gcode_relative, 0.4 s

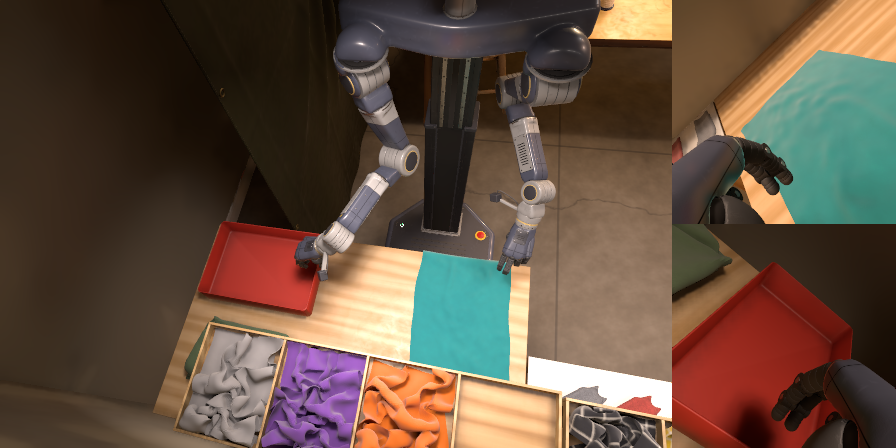R 422 -357 148, 0 1 -100, 1 -100 -1, 34, tips 15 22 124, 23 71 125, 6 71 125, -10 40 66, -21 39 60. L 291 217 107, 7 -2 -100, -98 20 -7, 60, tips 15 -10 125, 24 -85 125, 6 -84 125, -10 -40 66, -22 -39 59. Base. Camera 860 39 1436, -40 -24 -88, -22 96 -16

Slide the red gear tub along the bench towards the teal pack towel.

T1 G91 G1 X1.0 Y-2.2 Z0.1 A0.0 B0.0 C0.0 S34.4
T2 G91 G1 X65.0 Y5.5 Z18.3 A0.2 B1.0 C4.3 S59.4
